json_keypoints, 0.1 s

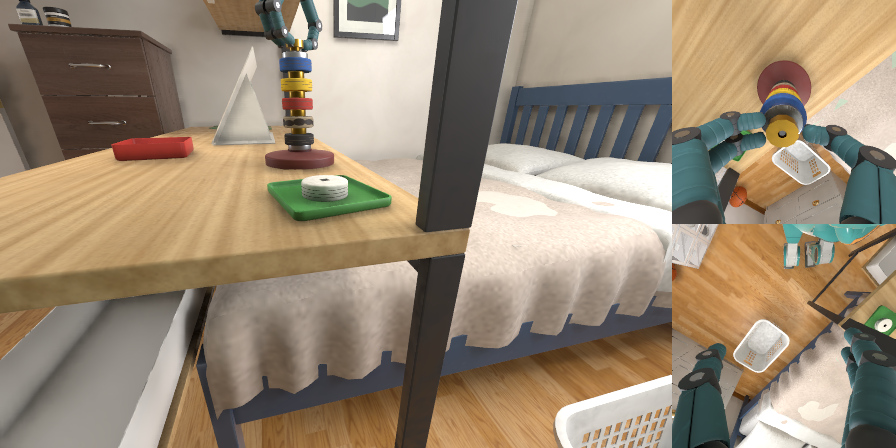R 335 -161 363, 0 0 -100, 0 100 0, 126, tips 0 -75 146, 12 74 147, -12 74 147. L 604 435 202, -1 0 -100, 100 1 -1, 36, tips 0 27 129, 12 -26 130, -12 -26 130. Base. Head 34 23. Camera 168 52 107, 76 52 -39, 56 -83 0
{"right": {"points": [335.2, -161.1, 483.1, 335.1, -234.1, 363.2, 335.2, -88.0, 363.1], "thumb": [0.0, -74.9, 145.6], "index": [11.5, 73.6, 146.7], "middle": [-11.5, 73.6, 146.7]}, "left": {"points": [605.8, 434.2, 322.0, 632.3, 435.1, 201.7, 576.7, 434.3, 202.3], "thumb": [0.0, 27.0, 129.3], "index": [11.5, -25.7, 130.2], "middle": [-11.5, -25.6, 130.5]}, "base": [0.0, 0.0, 0.000], "head": [0.594, 0.398]}

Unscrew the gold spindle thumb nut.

{"right": {"points": [335.1, -161.0, 483.2, 335.1, -234.1, 363.2, 335.1, -88.0, 363.2]}, "left": {"points": [605.8, 434.3, 322.2, 623.1, 436.2, 202.0, 585.9, 433.1, 202.4], "thumb": [0.0, 15.0, 129.3], "index": [11.5, -13.7, 130.2], "middle": [-11.5, -13.6, 130.5]}, "head": [0.592, 0.397]}
